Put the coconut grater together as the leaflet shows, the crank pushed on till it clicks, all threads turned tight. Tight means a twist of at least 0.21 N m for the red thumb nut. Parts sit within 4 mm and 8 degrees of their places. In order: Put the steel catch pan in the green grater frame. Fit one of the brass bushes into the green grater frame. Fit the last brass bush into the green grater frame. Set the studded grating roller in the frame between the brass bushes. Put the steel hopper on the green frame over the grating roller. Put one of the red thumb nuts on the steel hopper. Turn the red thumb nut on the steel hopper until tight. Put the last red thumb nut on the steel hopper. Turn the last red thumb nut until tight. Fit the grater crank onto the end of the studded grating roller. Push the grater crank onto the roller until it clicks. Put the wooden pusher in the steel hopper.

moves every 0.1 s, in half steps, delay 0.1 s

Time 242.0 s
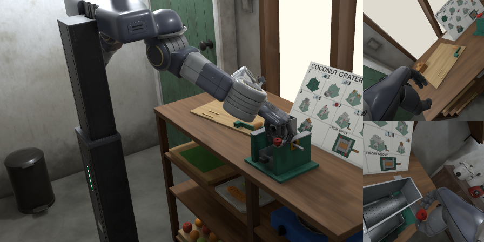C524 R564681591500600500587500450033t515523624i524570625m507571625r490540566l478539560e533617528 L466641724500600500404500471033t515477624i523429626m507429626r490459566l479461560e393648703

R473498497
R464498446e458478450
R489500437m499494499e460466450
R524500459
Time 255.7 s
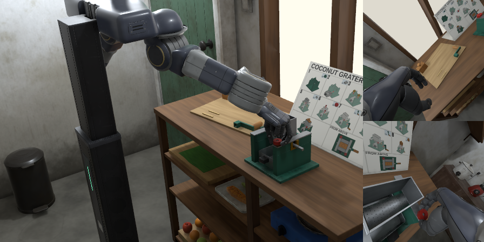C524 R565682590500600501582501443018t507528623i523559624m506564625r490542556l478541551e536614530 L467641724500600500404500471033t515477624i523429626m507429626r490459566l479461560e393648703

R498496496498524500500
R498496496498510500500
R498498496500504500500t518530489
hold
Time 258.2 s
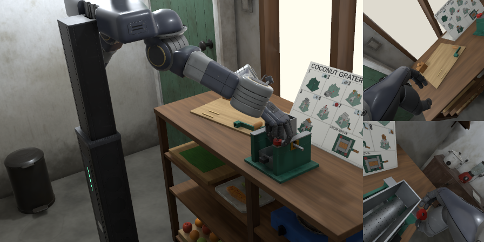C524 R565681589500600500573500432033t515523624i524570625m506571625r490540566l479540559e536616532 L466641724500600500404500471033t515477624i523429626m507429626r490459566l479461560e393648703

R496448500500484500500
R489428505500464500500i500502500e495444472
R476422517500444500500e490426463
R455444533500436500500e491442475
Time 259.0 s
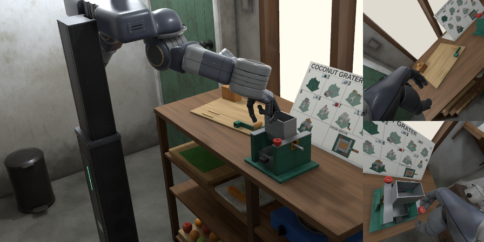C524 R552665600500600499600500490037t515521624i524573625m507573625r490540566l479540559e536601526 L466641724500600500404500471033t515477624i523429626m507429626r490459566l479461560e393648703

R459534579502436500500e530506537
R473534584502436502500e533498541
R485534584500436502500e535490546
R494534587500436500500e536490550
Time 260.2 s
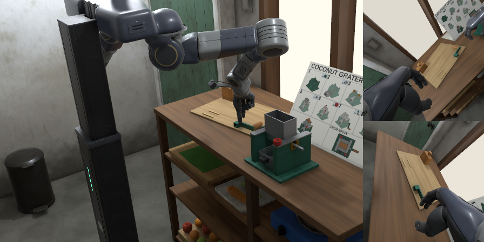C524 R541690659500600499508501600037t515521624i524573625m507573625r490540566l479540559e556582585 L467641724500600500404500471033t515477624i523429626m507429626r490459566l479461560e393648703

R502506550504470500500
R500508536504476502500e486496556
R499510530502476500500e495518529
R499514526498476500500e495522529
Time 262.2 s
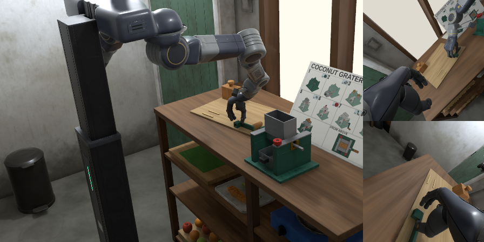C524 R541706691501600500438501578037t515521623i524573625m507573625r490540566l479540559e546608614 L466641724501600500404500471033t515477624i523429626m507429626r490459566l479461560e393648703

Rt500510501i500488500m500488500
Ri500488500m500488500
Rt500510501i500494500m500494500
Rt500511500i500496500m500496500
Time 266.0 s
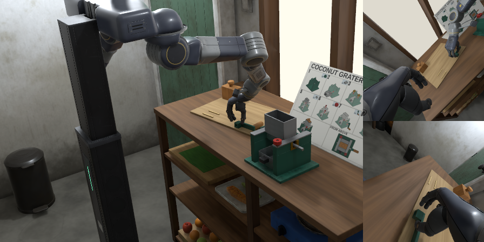C524 R541706689500600500436500577038t515520625i524573626m506573625r490540566l478539559e548608611 L466641724500600500404500471033t515477624i523429626m507429626r490459566l479461560e393648703

R500516498
R500518498
R500516498
hold
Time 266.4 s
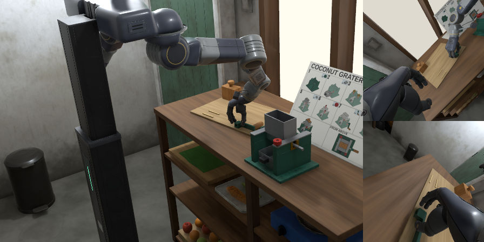C524 R541710689500600500436500577038t515520625i524573626m506573625r490540566l478539559e547612612 L466641724500600500404500471033t515477624i523429626m507429626r490459566l479461560e393648703

hold
Rt500505500i500495500m500495500
Rt500513500i500487500m500488500
Rt500513500i500487500m500488500
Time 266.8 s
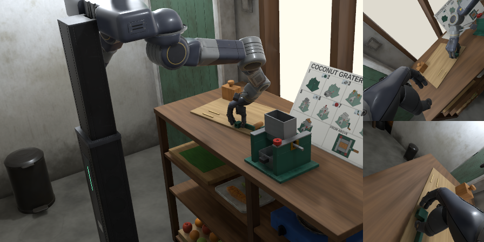C524 R541710689500600500436500577036t515521625i524572626m506572626r490540566l478539559e547612612 L466641724500600500404500471033t515477624i523429626m507429626r490459566l479461560e393648703

Rt500504499i499497499m500498499
Rt501512496i498494497m500495497r500500498l500500499
Rt502523491i498490496m500491495r500500497l501500497
Rt503528489i498486495m499487495
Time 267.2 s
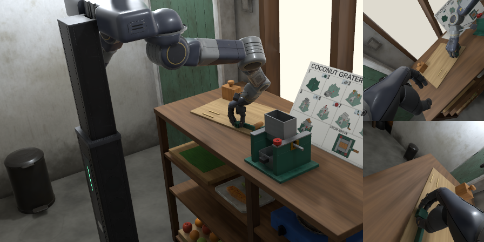C524 R541710689500600500436500577018t515531624i523563625m506564625r490540565l478539559e547612612 L466641724500600500404500471033t515477624i523429626m507429626r490459566l479461560e393648703

Ri498486495r500500497l501501497
Ri498485495r500500497l501501497
hold
Rm500488495r500500497l500500498
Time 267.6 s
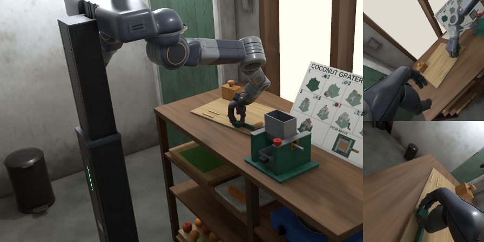C524 R541710689500600500436500577016t515532624i524563625m505563625r490540561l479540555e547612612 L466641724500600500404500471033t515477624i523429626m507429626r490459566l479461560e393648703

hold
Ri498486495r500501497l500500498e501512492
Re500524484
R498500496e500530480
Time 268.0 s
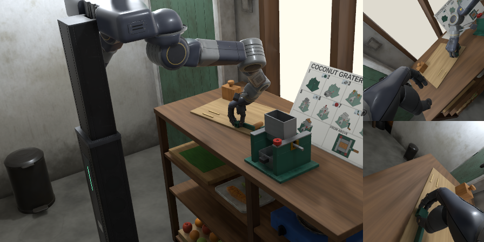C524 R541710689500600500436500577016t515532624i524563625m506563625r490541558l479540552e547614610 L466641724500600500404500471033t515477624i523429626m507429626r490459566l479461560e393648703

Rt502526490r500501498l500501499e498532482
Re496532482
Re492532485
Rr499501499l500501499e490534485
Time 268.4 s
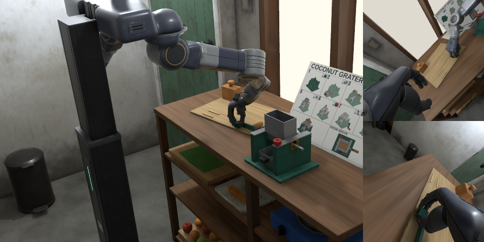C524 R541710689500600500436500577016t515532624i524563625m506563625r490542556l478541551e547620606 L466641724500600500404500471033t515477624i523429626m507429626r490459566l479461560e393648703

Re488536485
Re487536487
Re485534490
Re483534492
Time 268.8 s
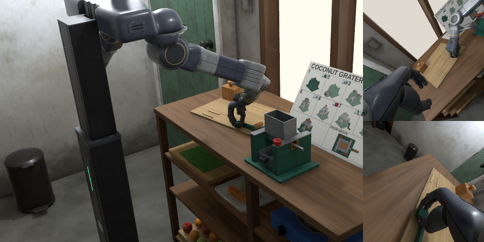C524 R541710689500600500436500577016t515532624i524563625m506563625r490542556l478542551e543629602 L466641724500600500404500471033t515477624i523429626m507429626r490459566l479461560e393648703

Re481534494
Re479532496
Re478532498
Re476532501
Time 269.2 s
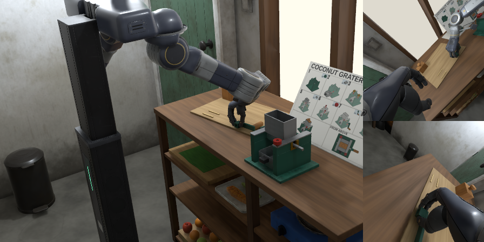C524 R541710689500600500436500577016t515532624i524563625m506563625r490542556l478542551e540635601 L466641724500600500404500471033t515477624i523429626m507429626r490459566l479461560e393648703

Re474530503
Re472528505
Re473526507
Re473524509
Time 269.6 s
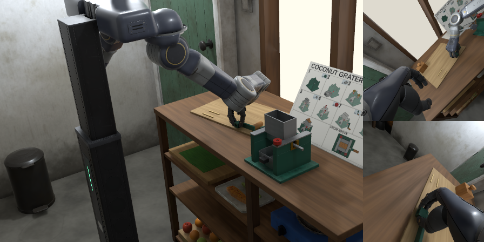C524 R541710689500600501436499577016t515532624i524563625m506563625r490542556l478542551e533643601 L466641724500600500404500471033t515477624i523429626m507429626r490459566l479461560e393648703

Re473522509
R498484496
R498466496
R500440498500506500500
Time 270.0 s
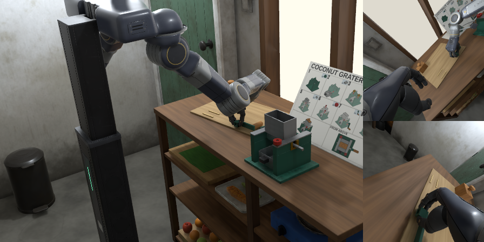C524 R541707689500600501436500577016t515532624i524562625m506563625r490542556l478542551e530646601 L466641724500600500404500471033t515477624i523429626m507429626r490459566l479461560e393648703

R500416498500512500500
R501402494500522500500e507502473
R503396488502532500500
R506396477502536500500
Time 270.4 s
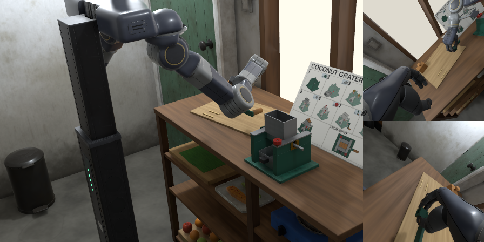C524 R541690688500600501447499584016t515532624i524562625m506563625r490542556l478542551e532646597 L466641724500600500404500471033t515477624i523429626m507429626r490459566l479461560e393648703

R510400467500536500500e501506472
R517406454500534500500
R522414443502534500500
R528428428502536500500
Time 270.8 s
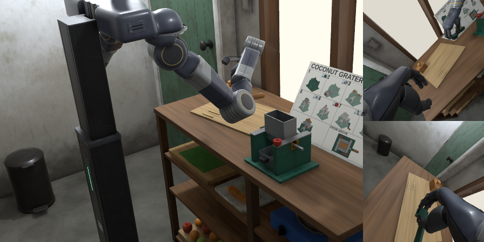C524 R545668680501600502471498596016t515532624i524562625m506563625r490542556l478542551e532648589 L466641724500600500404500471033t515477624i523429626m507429626r490459566l479461560e393648703

R533442418500536500500
R536456411500534500500
R538470405500534500500
R537480403500536500500
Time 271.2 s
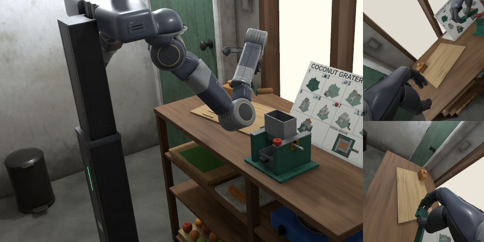C524 R552657662502600503499497600016t515531624i524562625m506563625r490542556l478542551e530651579 L466641724500600500404500471033t515477624i523429626m507429626r490459566l479461560e393648703

R539486403500536500500
R539490403500534500500
R539492401500534500500
R539492401500534498500
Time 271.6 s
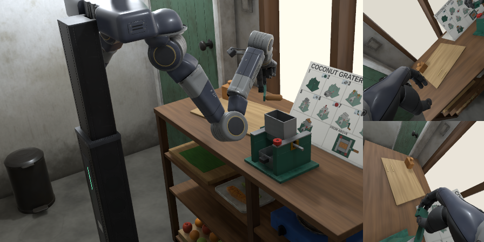C524 R561654641503600504526495596016t515531624i524562625m506563625r490542556l478542551e523655569 L466641724500600500404500471033t515477624i523429626m507429626r490459566l479461560e393648703

R539492403500534498500
R539492403500534500500
R539492403500536500500
R539492403498536498500
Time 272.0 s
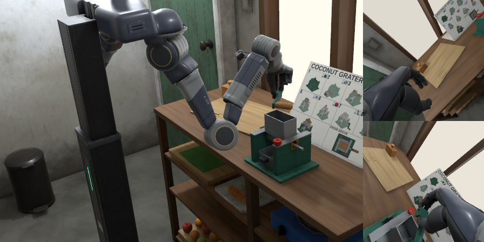C524 R572652616504600504555494584016t515531624i524562625m506563625r490542556l478542551e515658562 L466641724500600500404500471033t515477624i523429626m507429626r490459566l479461560e393648703

R539494403500534498500
R539500403500534498500
R540512405500536498500
R536532411500536500500t504526490i498487496r500501500
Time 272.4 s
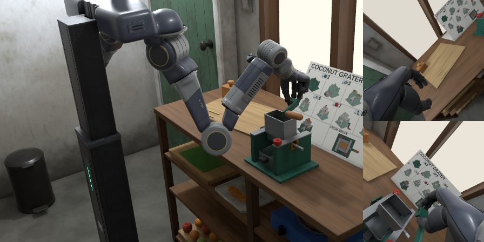C524 R581653595507600503575493566016t515531624i524562625m506563625r490542556l478542551e511660559 L466641724500600500404500471033t515477624i523429626m507429626r490459566l479461560e393648703

R530554422498534500500
R524574441498524498500
R516590460498510498500e448520518
R507598477e447518516
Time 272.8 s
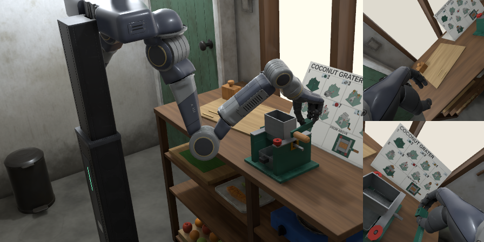C524 R587666582507600502586493551016t515531624i524563625m506563625r490543556l478542551e503663561 L467641724500600500404500471033t515477624i523429626m507429626r490459566l479461560e393648703

R503598490e452516523
R500582496e462512524
R498560500e474506519
R498532500e487504510
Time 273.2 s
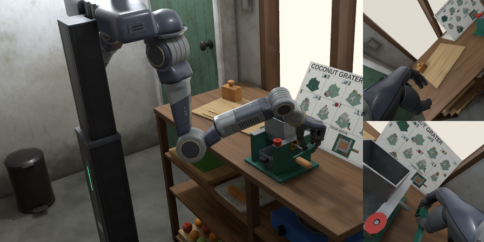C524 R588688580507600501586493551016t515531624i524563625m506563625r490543556l478542551e492666566 L467641724500600500404500471033t515477624i523429626m507429626r490459566l479461560e393648703

hold
R498498498500502500500
hold
hold
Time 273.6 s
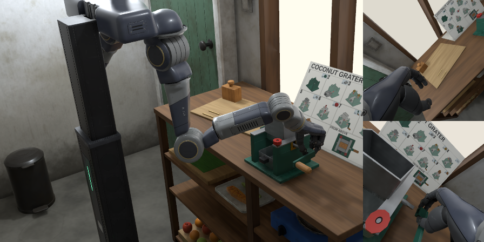C524 R588689580507600501586493551016t515531624i524563625m506563625r490543556l478542551e492667567 L466641724500600500404500471033t515477624i523429626m507429626r490459566l479461560e393648703

hold
hold
R498496500
R498496502
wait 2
R498498498
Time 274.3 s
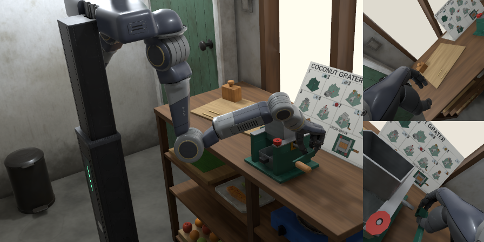C524 R588689580507600501586493551016t515531624i524563625m506563625r490543556l478542551e492667567 L466641724500600500404500471033t515477624i523429626m507429626r490459566l479461560e393648703

hold
R496498500
R492498503500500498500
R491496507500500496500
R491496507500500496500
R491498507
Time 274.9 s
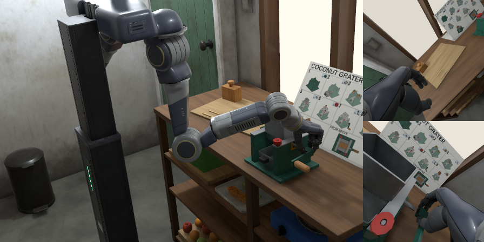C524 R587689581509600501586491551016t515531624i524563625m506563625r490543556l478542551e490667568 L466641724500600500404500471033t515477624i523429626m507429626r490459566l479461560e393648703

R491498507500502498500
R493498509
R493498509
R493498509t502526489
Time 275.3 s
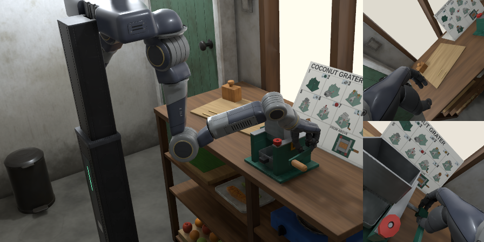C524 R585689583510599501586490550016t515531624i524563625m506563625r490543556l478542551e488667570 L466641724500600500404500471033t515477624i523429626m507429626r490459566l479461560e393648703

R493498509
R491498509
R491498509
R491496509
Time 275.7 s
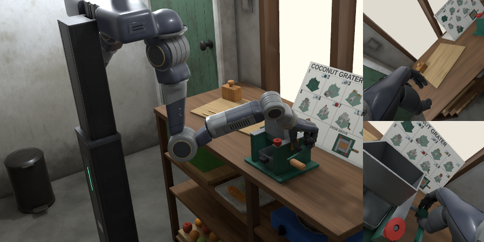C524 R584689586510599501586490550016t515532624i524563625m506563625r490543556l478542551e486668572 L467641724500600500404500471033t515477624i523429626m507429626r490459566l479461560e393648703

R493496509
R494498505
hold
hold
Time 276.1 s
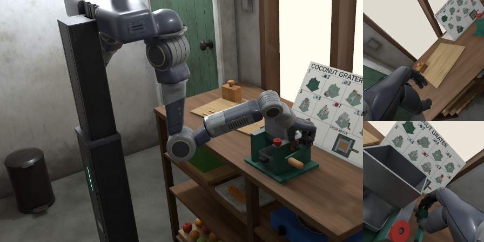C524 R583689587510599501586490550016t515532624i524563625m506563625r490543556l478542551e485668572 L466641724500600500404500471033t515477624i523429626m507429626r490459566l479461560e393648703

Rt504529488i498485495m499486494
R496496502t504533486i497483494m499485493
R493496507t504533485m499484493
R491498509
R491498511i498482493
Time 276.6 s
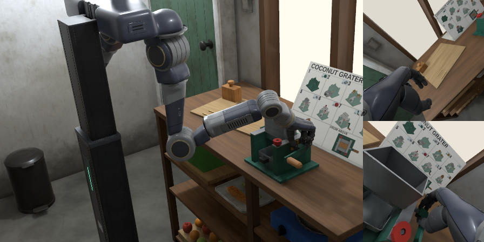C524 R583689588511599501586490550016t515532624i523563625m505563625r490543556l478542551e485668573 L467641724500600500404500471033t515477624i523429626m507429626r490459566l479461560e393648703

R489498513500498500500i498482493
R488498517
R484498520
R484498520
